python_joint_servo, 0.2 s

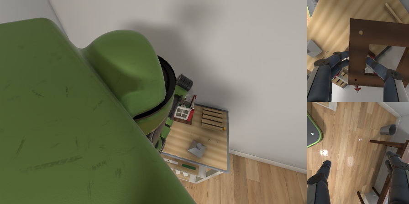R joints 20 -21 111 0 -105 0, 340 -317 110, 40 -15 -90, 85 -31 43, 126, tips 0 -75 146, 12 74 147, -12 74 147. L joints 39 4 107 -28 -83 -136, 395 538 236, 0 -2 -100, 7 100 -2, 36, tips 0 26 145, 12 -27 147, -12 -27 146. Torso joints 842. Base. Head 68 55. Camera 59 68 998, 22 54 -82, 93 -38 0
right.servo_j([0.357, -0.363, 1.934, -0.001, -1.829, -0.006])
right.gripper.move(0.126)
right.move_thumb(0.000, -0.075, 0.146)
right.move_index(0.012, 0.074, 0.147)
right.move_middle(-0.012, 0.074, 0.147)
left.servo_j([0.679, 0.071, 1.869, -0.486, -1.450, -2.379])
left.gripper.move(0.036)
left.move_thumb(0.000, 0.026, 0.145)
left.move_index(0.012, -0.027, 0.147)
left.move_middle(-0.012, -0.027, 0.146)
torso.move(0.842)
base.move(0.000, 0.000, 0.000)
head.move(1.181, 0.952)

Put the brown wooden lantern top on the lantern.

left.servo_j([0.588, 0.048, 1.882, -0.353, -1.344, -2.587])
left.gripper.move(0.021)
left.move_thumb(0.000, 0.002, 0.135)
left.move_index(0.012, -0.006, 0.140)
left.move_middle(-0.012, -0.006, 0.140)
